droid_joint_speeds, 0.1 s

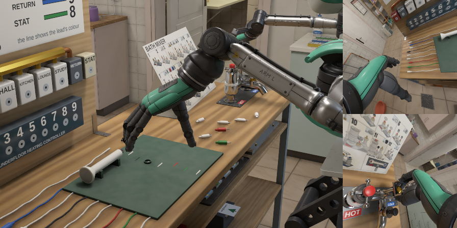R joints 104 77 -100 84 55 -62 44, 554 -576 160, -1 -21 -98, 85 -51 10, 18, tips 15 31 124, 24 64 125, 6 65 125, -10 42 56, -22 41 51. L joints 101 121 -69 130 82 -81 36, 312 493 274, 1 0 -100, -88 -47 -1, 96, tips 15 12 123, 21 -106 124, 4 -106 125, -13 -107 122, -28 -104 102. Torso joints 274. Base. Camera -101 1195 648, 45 -81 -36, -88 -48 0

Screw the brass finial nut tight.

[-0.03, 0.02, 0.01, -0.01, 0.08, 0.13, -0.18, 0.95, -0.019, -0.072, 0.021, 0.011, 0.039, 0.010, 0.000, 0.049, 0.010, 0.000, 0.000, 0.000, -0.003, -0.011, 0.012, 0.00, 0.00, 0.00, 0.00, 0.00, 0.00, 0.00, 0.00, 0.000, 0.000, 0.000, 0.000, 0.000, 0.000, 0.000, 0.000, 0.000, 0.000, 0.000, 0.000, 0.000, 0.000, 0.000, 0.000, 0.000, 0.000, 0.00]
